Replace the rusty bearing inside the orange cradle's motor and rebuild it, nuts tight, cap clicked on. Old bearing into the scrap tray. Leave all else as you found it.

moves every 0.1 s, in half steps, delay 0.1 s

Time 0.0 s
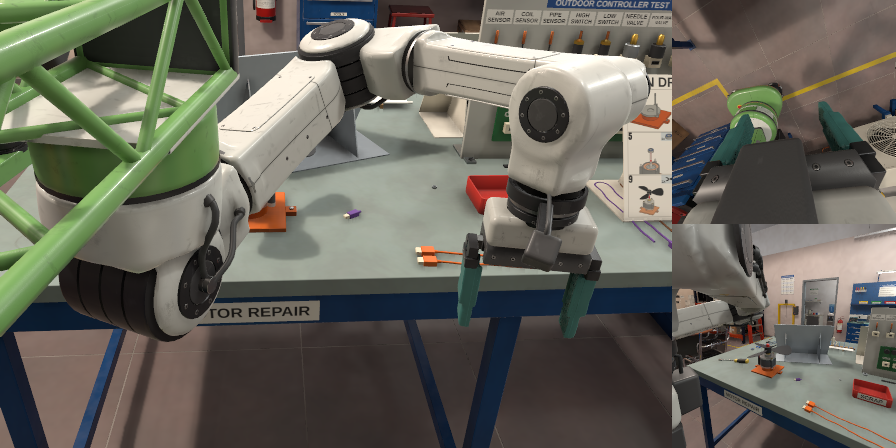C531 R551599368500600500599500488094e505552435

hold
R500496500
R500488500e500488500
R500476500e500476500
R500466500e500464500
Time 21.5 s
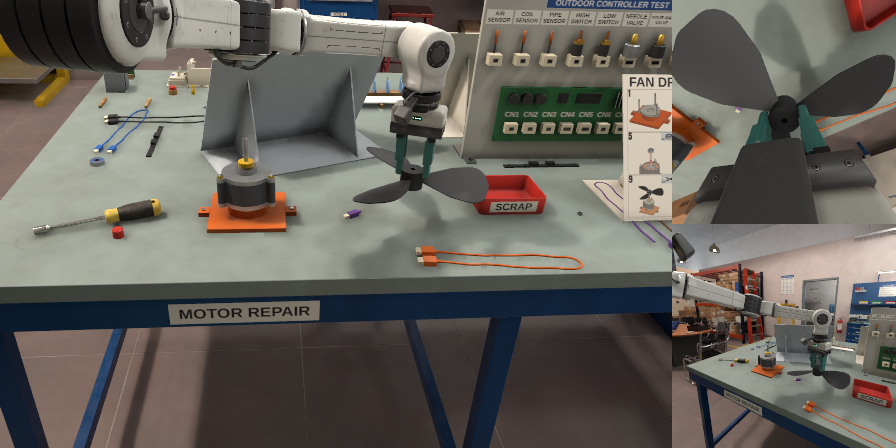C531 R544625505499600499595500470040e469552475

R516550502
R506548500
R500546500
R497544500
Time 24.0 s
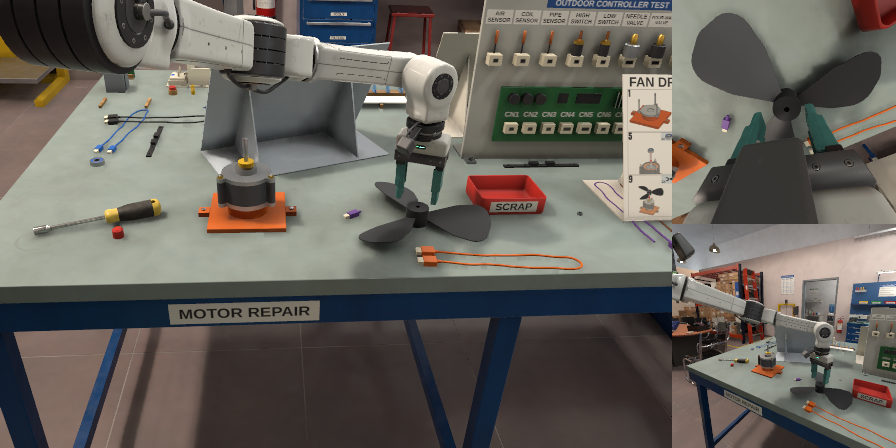C531 R543632506500600500595500470058e466556475

R414436502499488501500e400472526
R402442502499486501500e395474520
R400446502499486501500
R398450501499486501500
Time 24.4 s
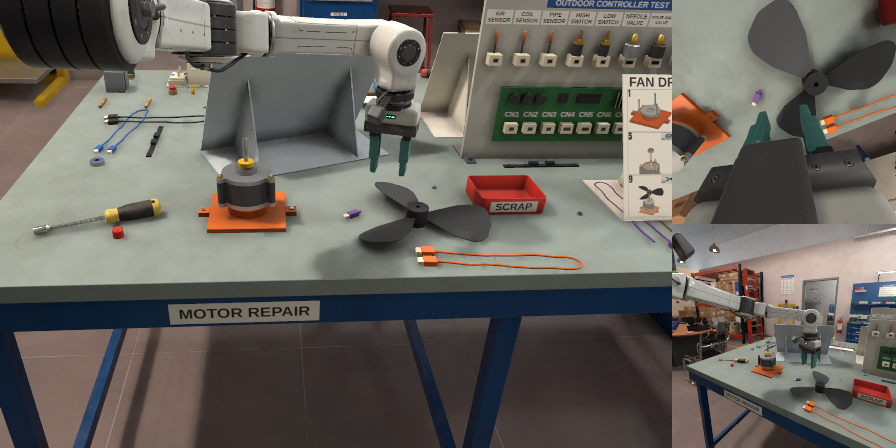C531 R527620506500600501597500477044e449552478

R397454502499486501500
R395458503499484501500e401482492
R394460505499484501500e401480487
R392462503497484500500e404482481
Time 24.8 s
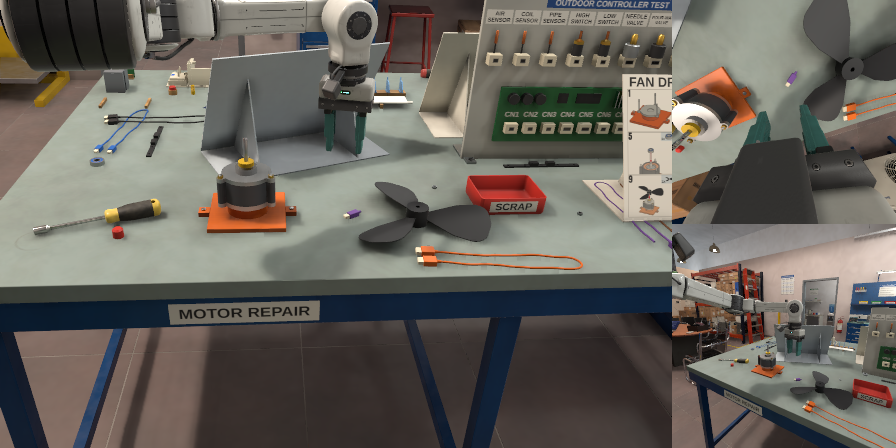C531 R503609507500600501599500489044e423548478

R394466502497484500500e407486475
R392470503500484500500e407484470
R392476503500486500500
R395484503499486501500
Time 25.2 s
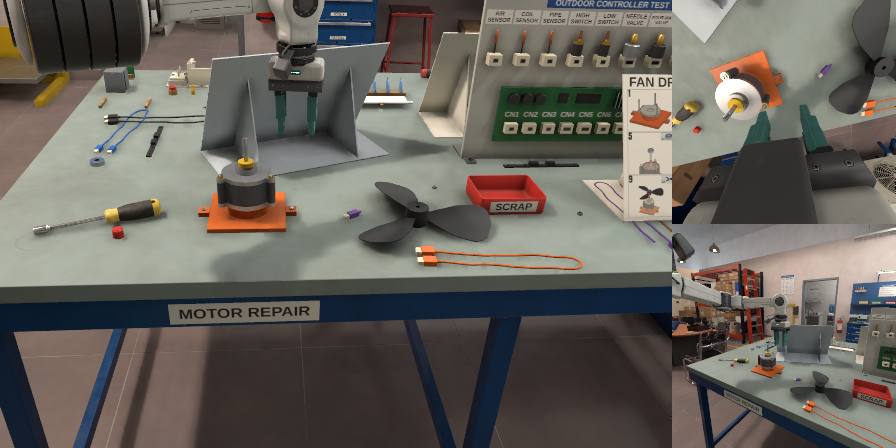C531 R480602508500600501600500501044e403545471

R411498502499486501500
R435516501500490500500
R458532502500494500500
R480540500e489516488
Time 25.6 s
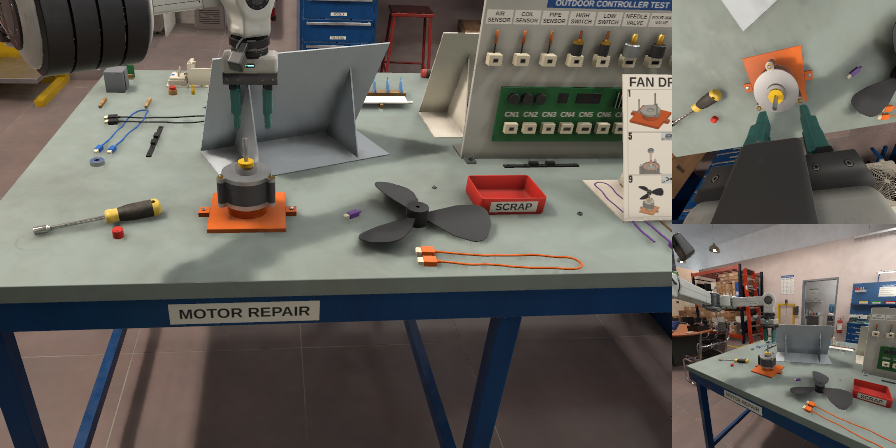C531 R463604508500600500600500509044e392547464

R494544500e502518496
R500546500e506522497
R501542499e506520497
R501532499
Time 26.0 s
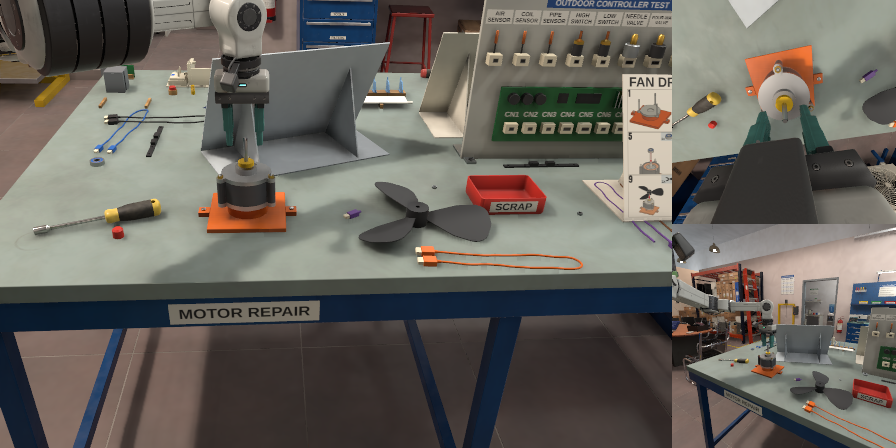C531 R461612508500600500600500510044e392550463

R500520500
hold
hold
hold
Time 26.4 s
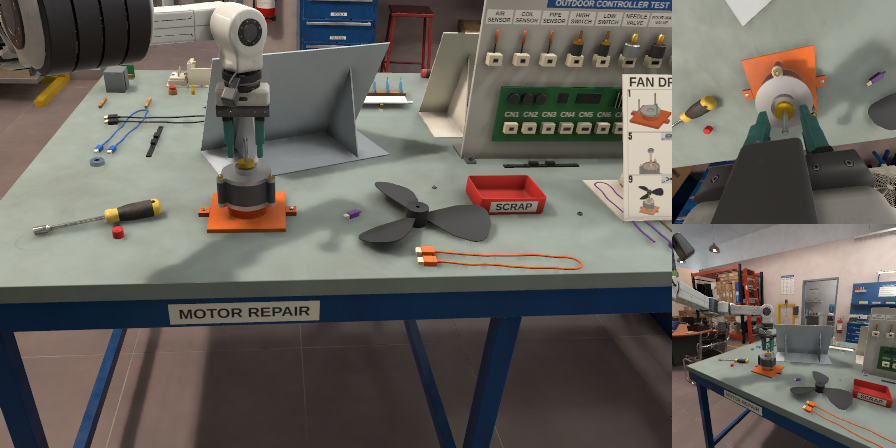C531 R461617508500600500600500510044e392553463

hold
R501510499
R501522499
R501524499
R500518500
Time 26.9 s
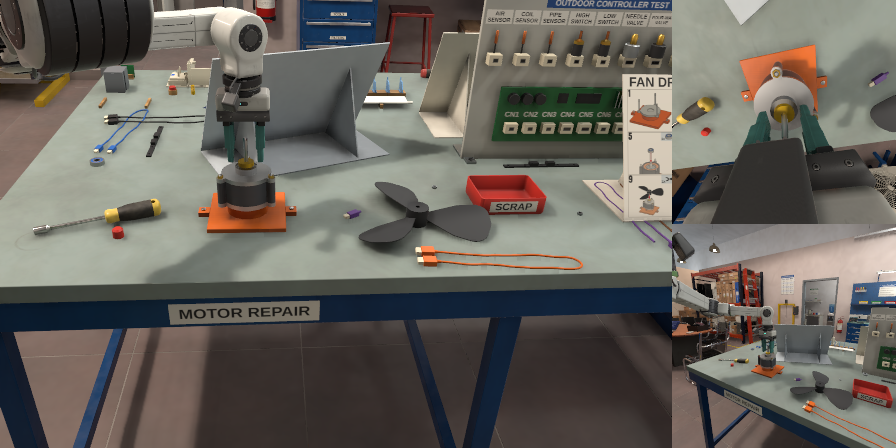C531 R462620508500600500600500510044e393555462

R500510500
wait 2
R500498500500500500460
R500498500500500500460
R500500500500500500460
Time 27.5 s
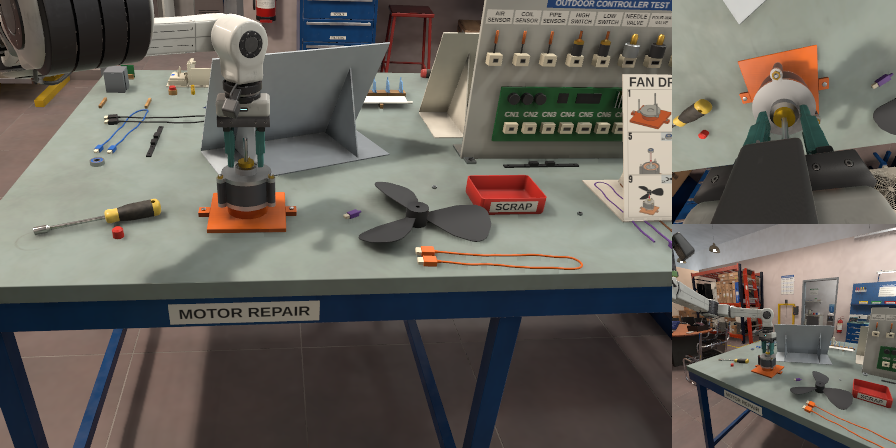C531 R462622508500600500600500510044e393556462

R500500500500500500460
R500500500500500500467
hold
hold
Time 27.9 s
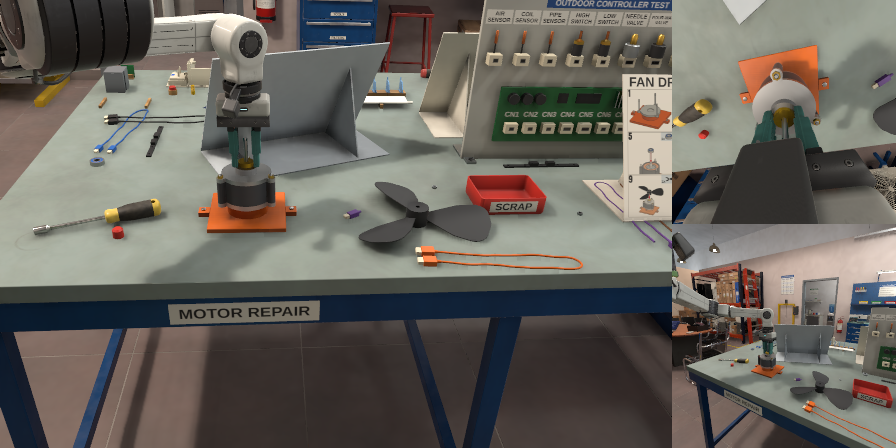C531 R462622508500600500600500510029e393556462

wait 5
R501500499
hold
hold
R501484499
R501466499
R500450500
R500444500e494466508
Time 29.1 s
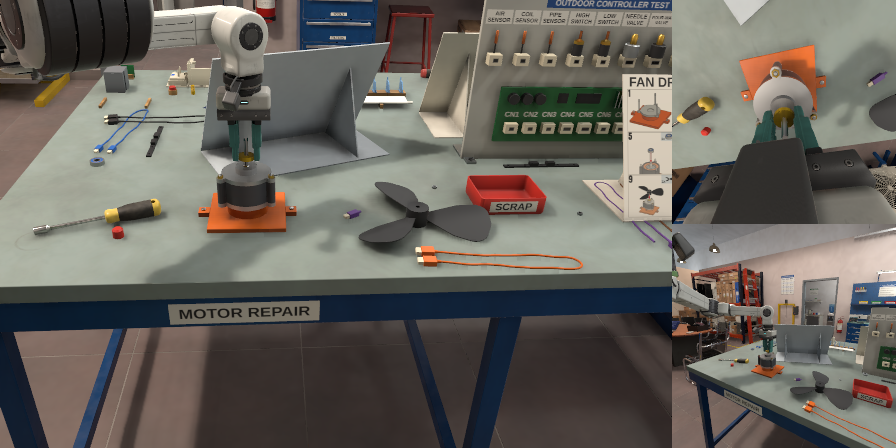C531 R462616508500600500600500510029e393553463

R500440500
R501440499
R511456492
R526476481
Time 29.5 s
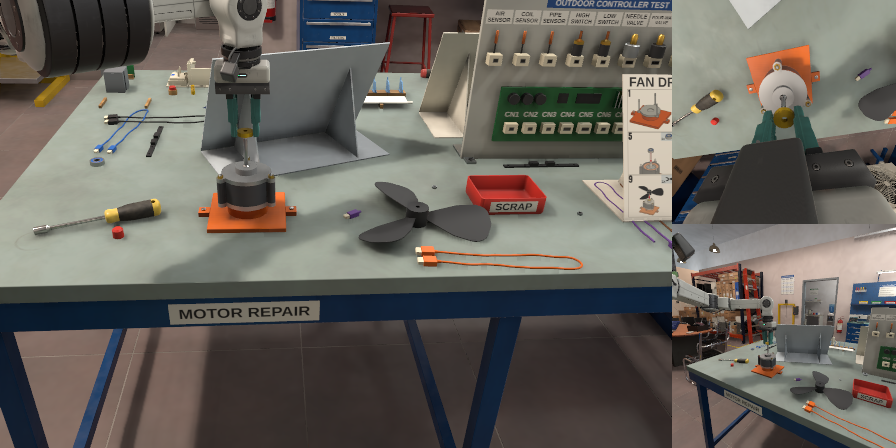C531 R463604508500600500600500510029e392547464

R545502468
R557526459e531516515
R565548452e536524515
R566558450
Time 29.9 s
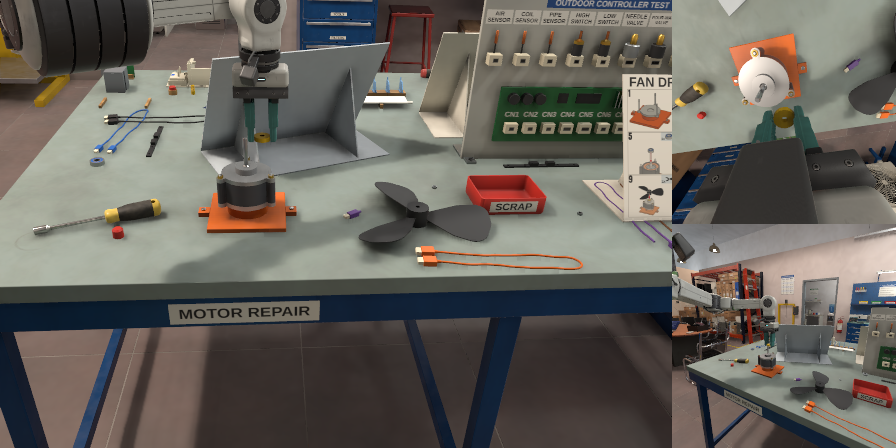C531 R474609500500600500600500510029e398550467

R565566452
R563570456
R559574457
R553576460
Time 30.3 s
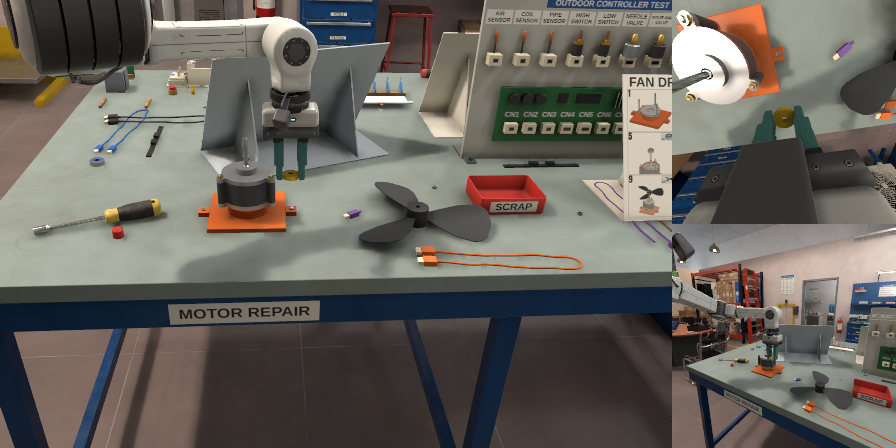C531 R487624490500600500600500510029e407560469

R546580467e541540499
R537578473
R526570481
R514560489
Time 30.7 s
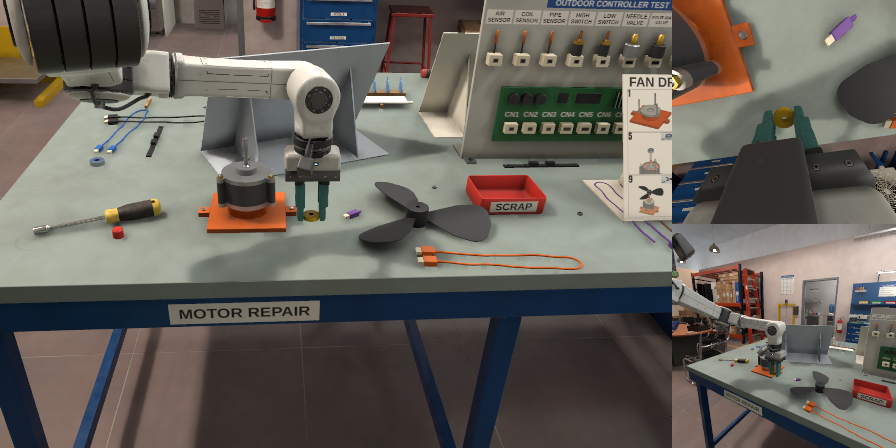C531 R495638484500600500600500510029e414566468

R504546496
R501534499
R500522500
R500514500
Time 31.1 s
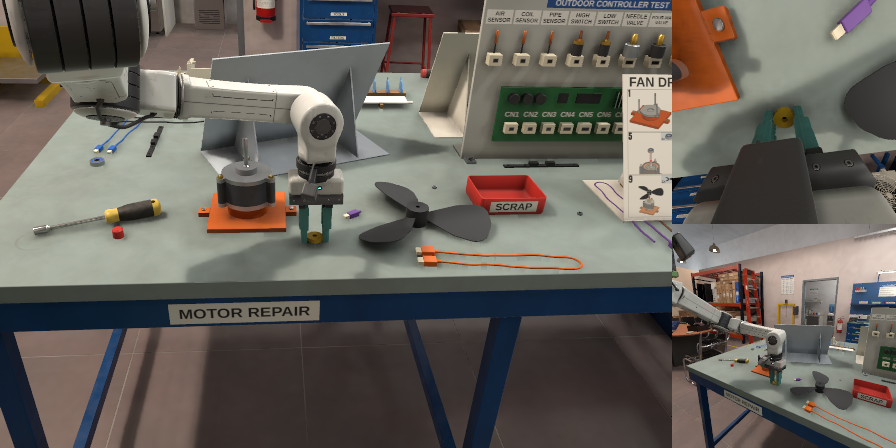C531 R496648484500600500600500510029e417573466

R500506500
R500502500
hold
hold
R500500500
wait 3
R500500500500500500515
hold
hold
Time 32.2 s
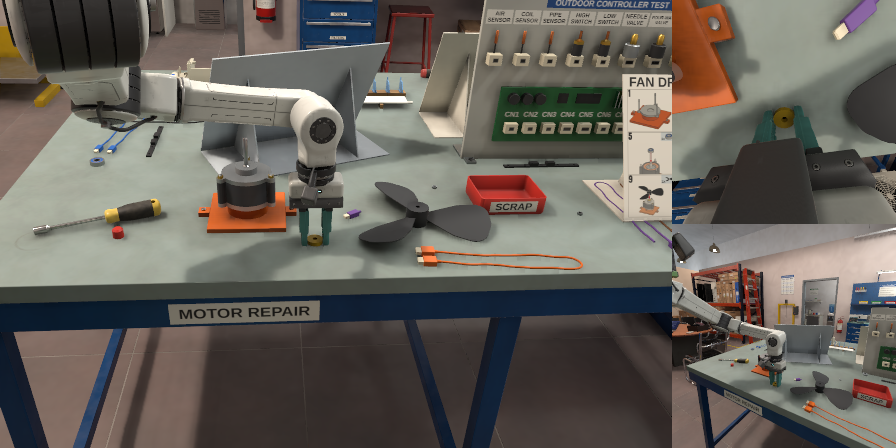C531 R496649484500600500600500510029e417573466

hold
hold
hold
R500492500
R500476500
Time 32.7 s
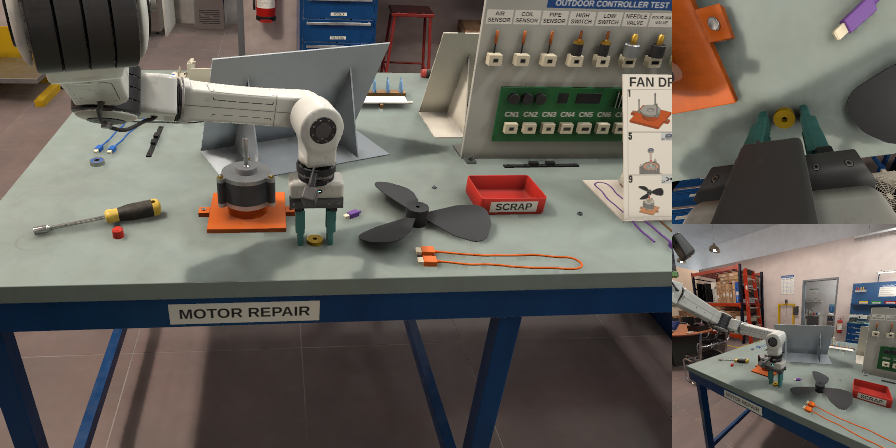C531 R496649484500600500600500510044e417573466

R496454504500500500475
R487432512
R478420524e476454515
R467414537
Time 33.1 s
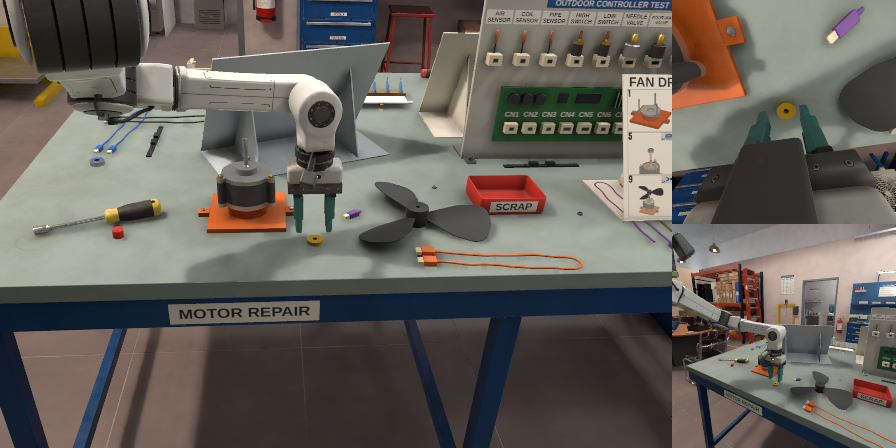C531 R494638486500600500600500510044e413567468

R458412546
R454414550
R451418553
R446422557e467446504
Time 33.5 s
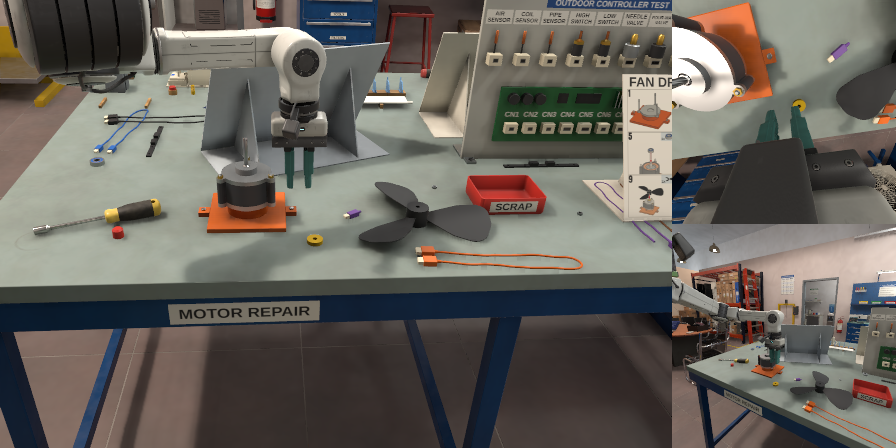C531 R487622494500600500600500510019e408559469

R444428560
R442436564
R438448568
R436468567
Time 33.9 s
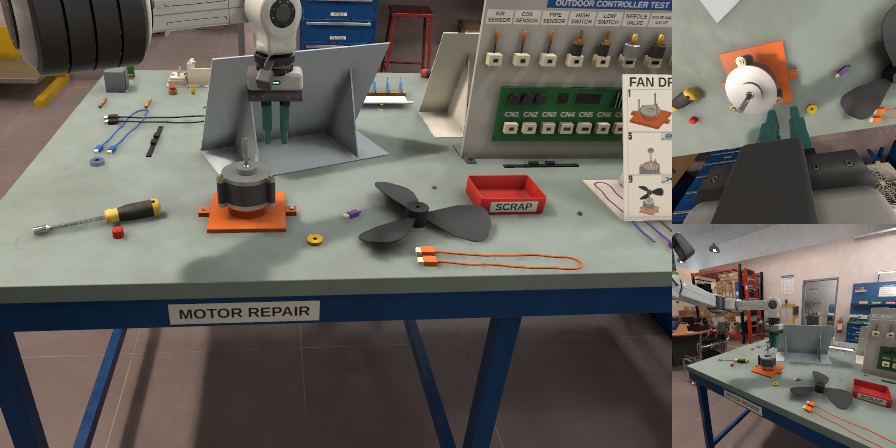C531 R473605508500600500600500510019e400547469

R442496561
R455532549e492502494
R468558533501500501500
R481570518
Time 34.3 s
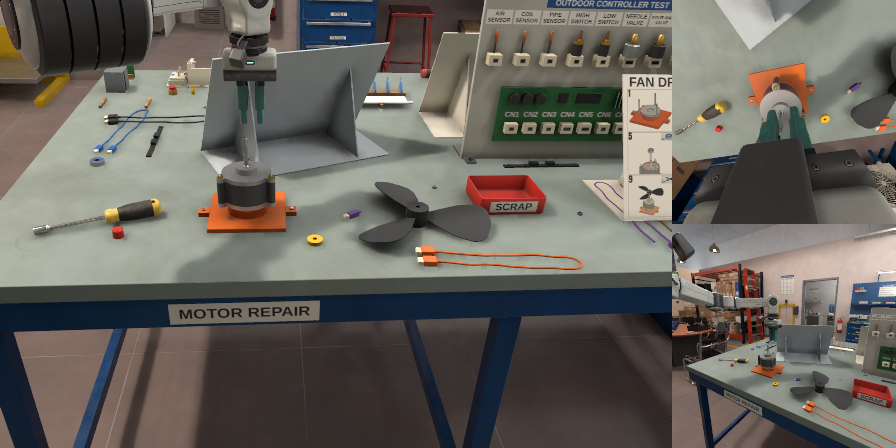C531 R462607520500600500600500510019e398548468

R491568508
R499552501
R500534500
hold
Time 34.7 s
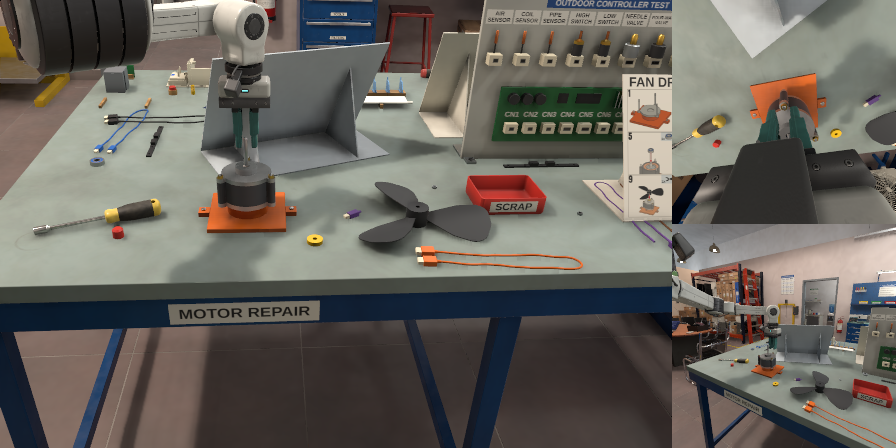C531 R460619522500600500600500510019e399554467

hold
hold
hold
R500510500
R500522500
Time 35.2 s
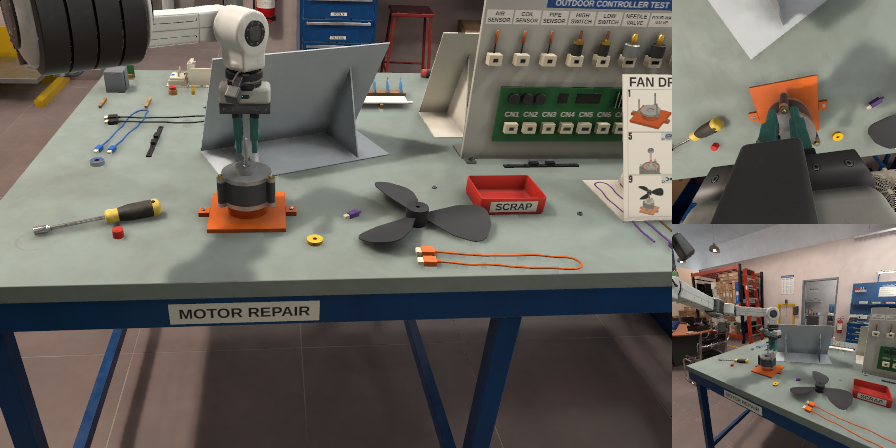C531 R460620522500600500600500510019e399554467

R501524499
R501518499
R499510499
R499504499
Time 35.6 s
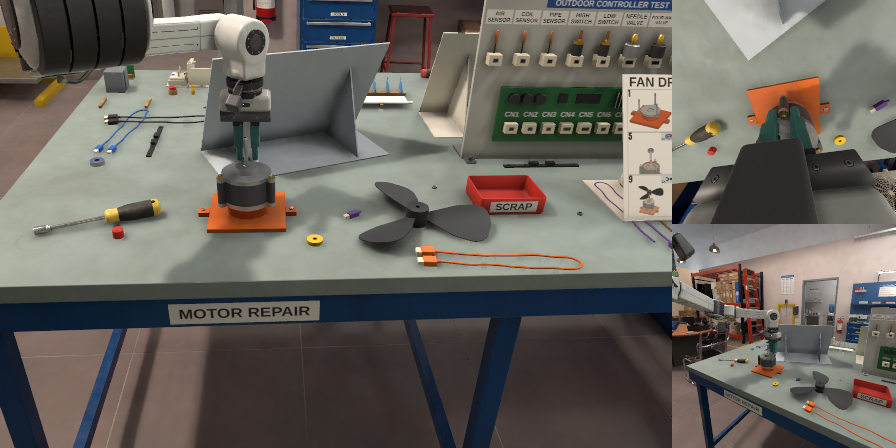C531 R461625522500600500600500510019e400557466

R500500500
R500500500500500500481
hold
R500500500
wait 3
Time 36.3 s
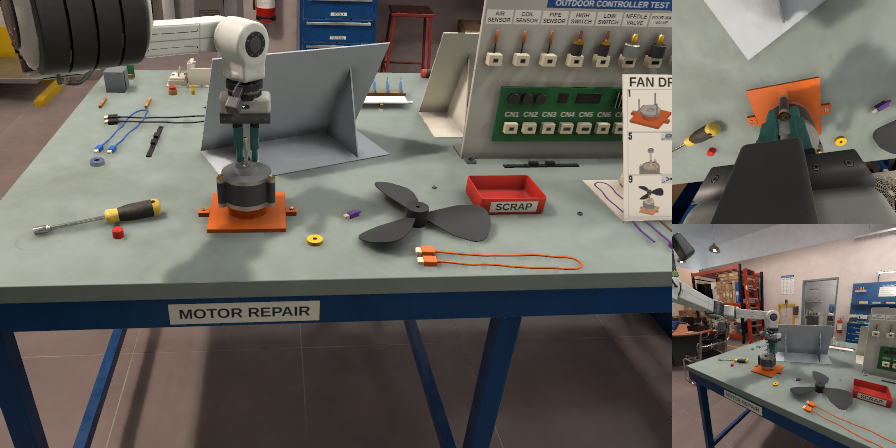C531 R460625522500600500600500510014e400557466

hold
hold
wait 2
R501500499500460500500e500500500
R501500499500418500500
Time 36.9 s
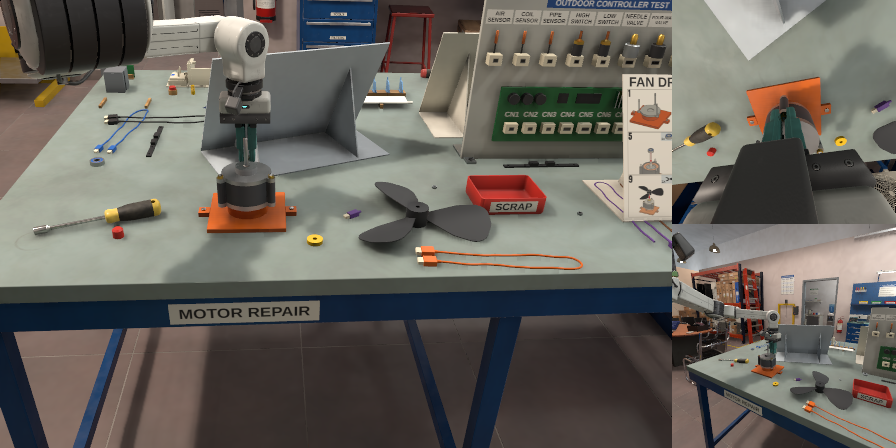C531 R460625522500600500599500512009e400557466

R501500499500400500500
R501500499499400499500e502514496
R501500499499400499500
R501500499500400500500
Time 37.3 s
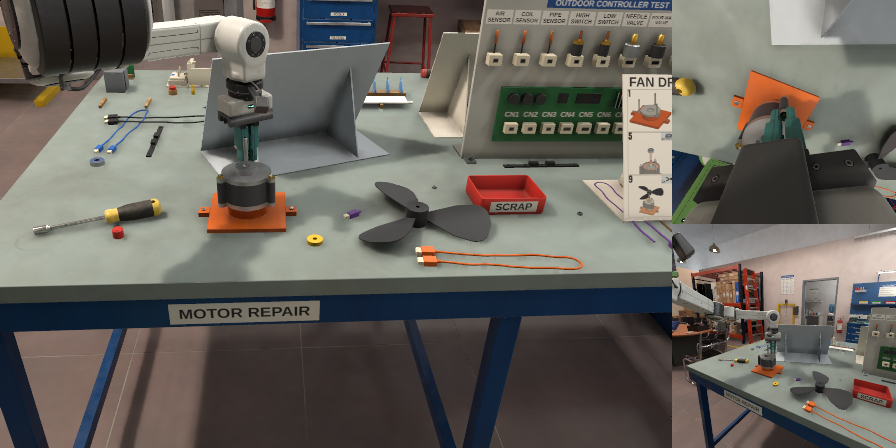C531 R460625522500600500567500575009e400560465

R501500499500400500500e503516494
R503500500501400499500
R503500500501400499500
R501500501500406500510e504518493
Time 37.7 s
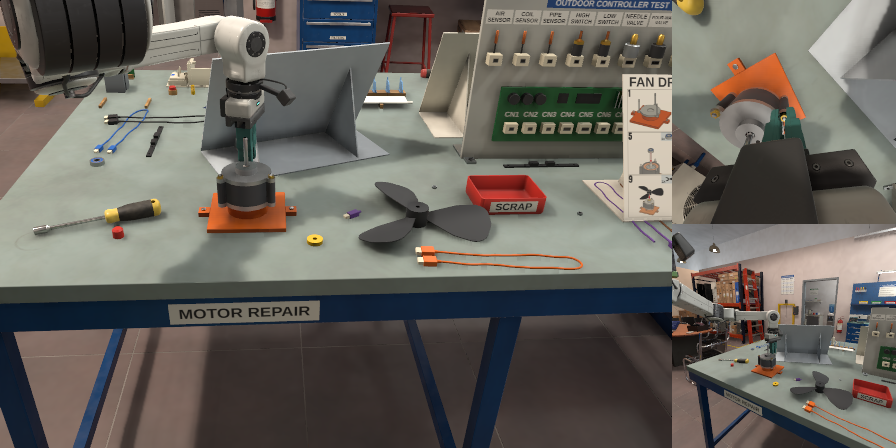C531 R460625522499600500500500600009e401564464

R501500501499440499500
R501500501501478499500
hold
hold
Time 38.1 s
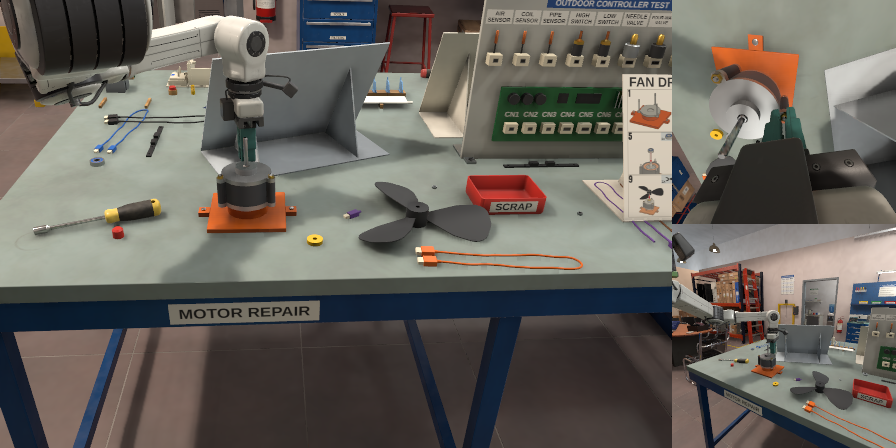C531 R460625522500600500464500593018e402565464

hold
R499500499500508500500
R499500499500544500500
R500500500500584500500e496482507
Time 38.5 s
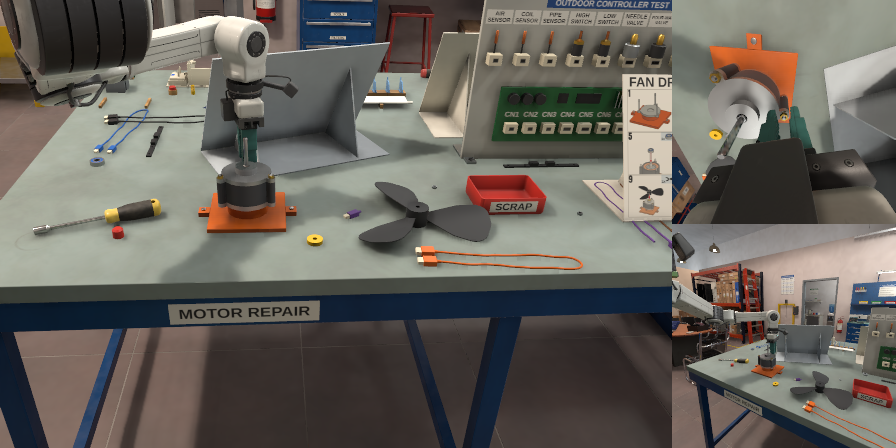C531 R461625522500600500470500595019e402565464

R500500500500604500500
R500500500500606500500
R499500499500606500500e496478507
R499500499500608500500
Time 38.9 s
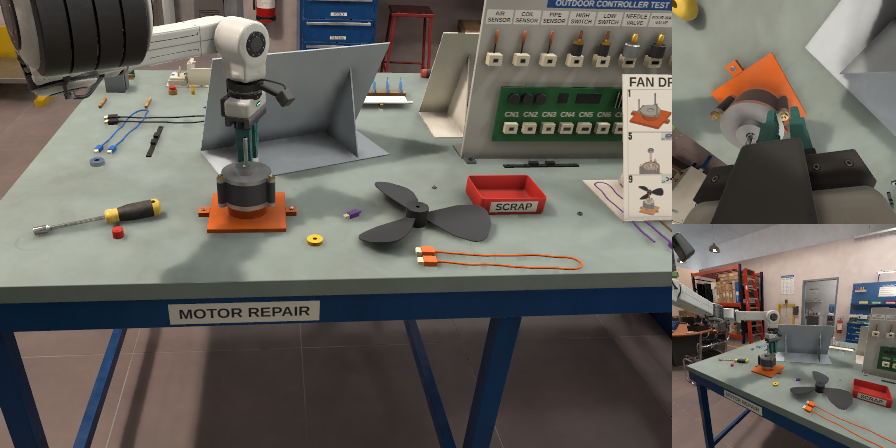C531 R461625522500600500542500591019e401560465

R499500501500608500500
R500500500500608500500e500484506
R500500500500608500500
R500500500500608500500
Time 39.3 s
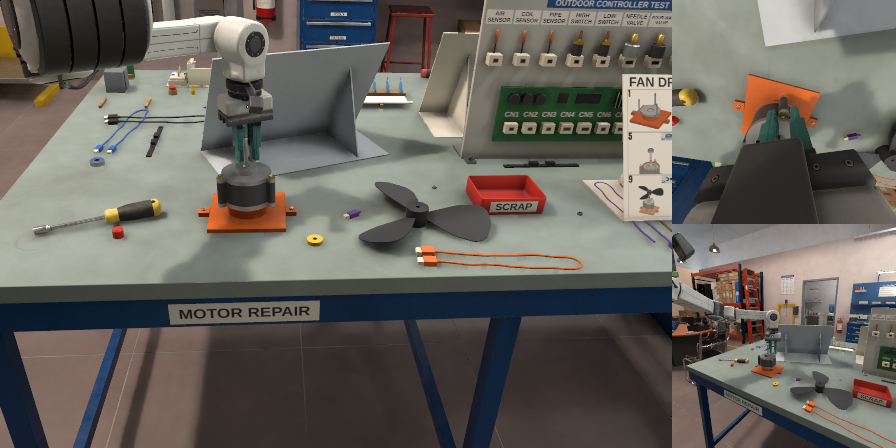C531 R460625522500600500594500534019e400557466

R500500500500606500500e497482506
R500500500500606500500
R500500500500608500500
R501500499500608500500e501488504
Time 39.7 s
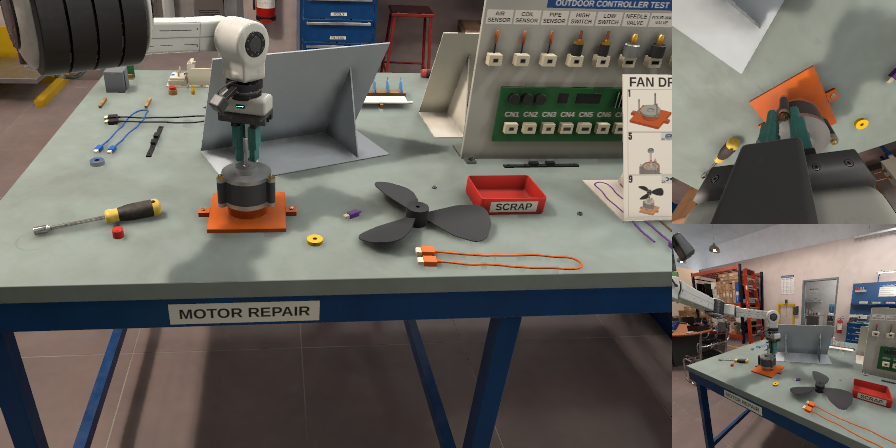C531 R460625522500600500591500458019e400554467

R501500499500608500500
R500500500500600500500
R500500500500564500500e499492501
hold
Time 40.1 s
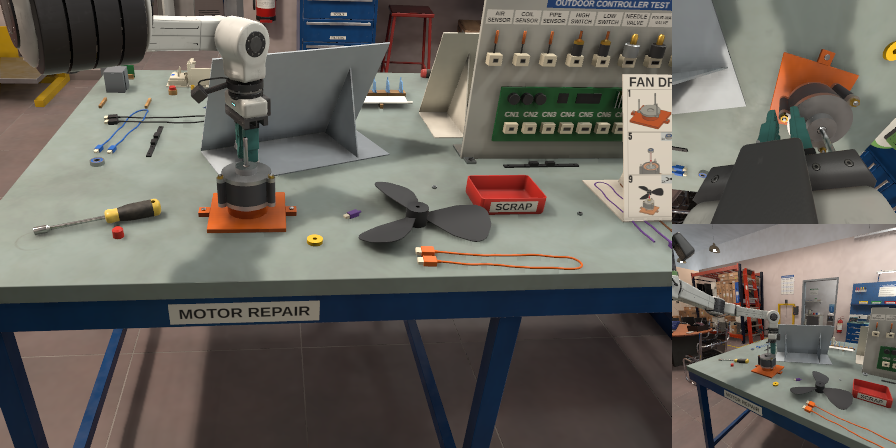C531 R461625522500600500540500408019e400552468

R499500499500504500500
hold
hold
R500500500500500500481
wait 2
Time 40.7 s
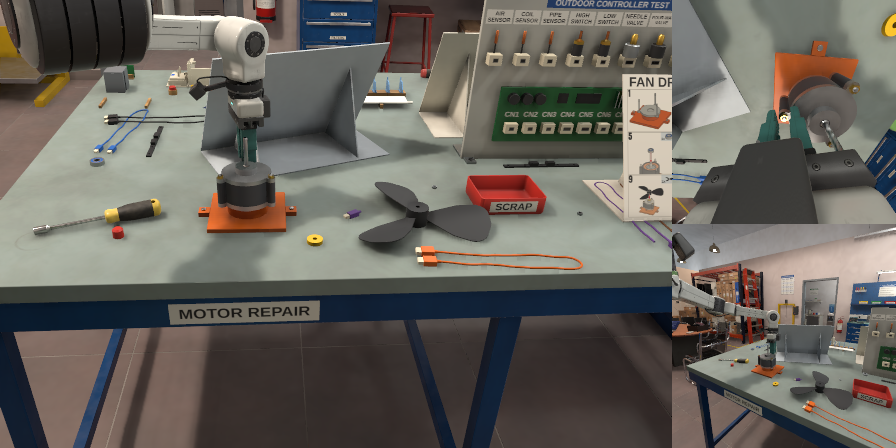C531 R460625522500600500535500406019e400552468

hold
hold
hold
R500500500500492500500
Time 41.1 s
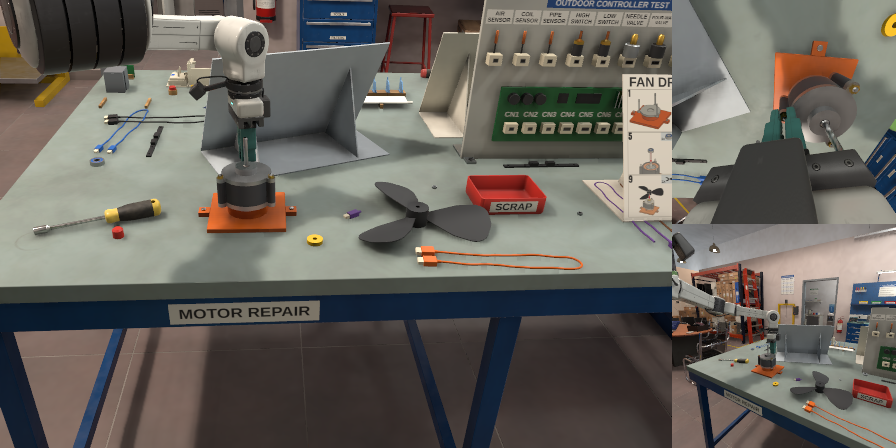C531 R460625522500600500535500406009e400552468

R500500500500456500500
R500500500500418500500e497504497
R500498500500398500500
R500498500500392500500
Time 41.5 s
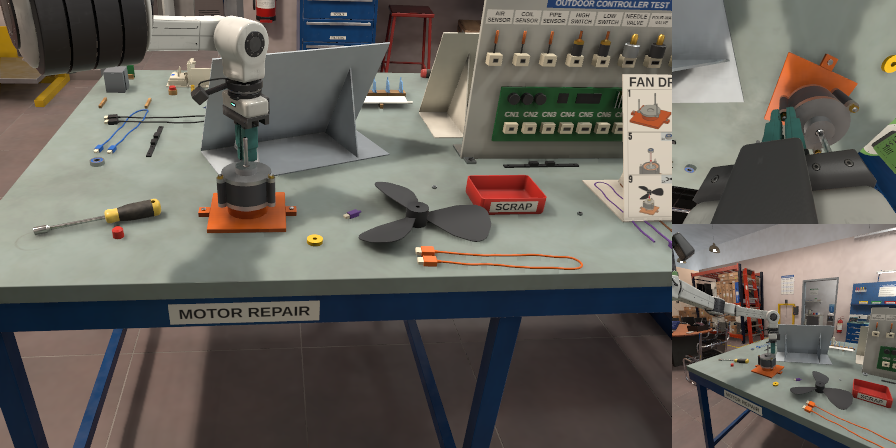C531 R460625522500600500576500434009e400553467

R500498500500392500500
R500498500500394500500e500508497
R501498499500394500500
R501498499500394500500
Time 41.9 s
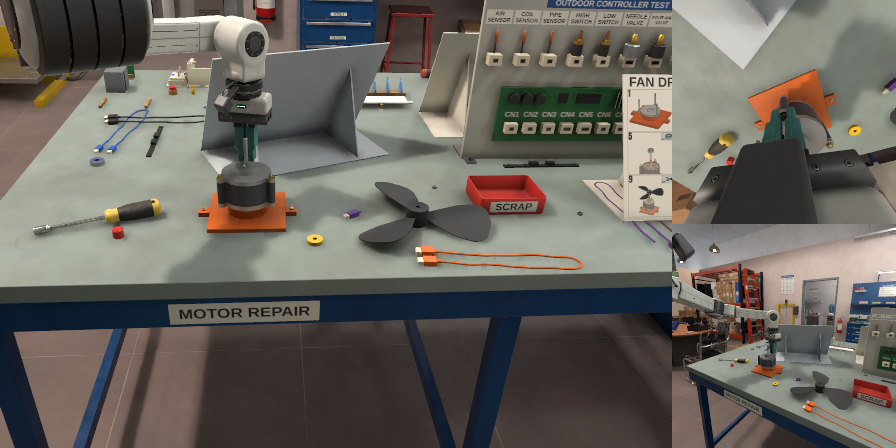C531 R460625522500600500600500507009e400556467

R501498499500394500500
R501498499500392500500e502512496
R501498499500392500500
R501498499500394500500
